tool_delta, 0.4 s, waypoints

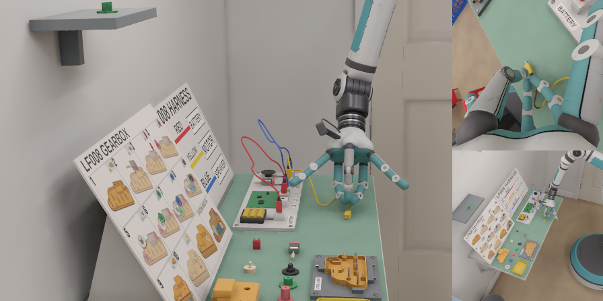R 238 481 1494, -13 77 -62, 16 63 76, 7, tips 0 -11 147, 112 -36 130, 7 9 147, -7 9 146, -111 -36 131. Camera 521, -1 24 97, 100 4 0

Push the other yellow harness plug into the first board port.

R501494494500500500514t500491500i502499499m504506500r496507500l498499498
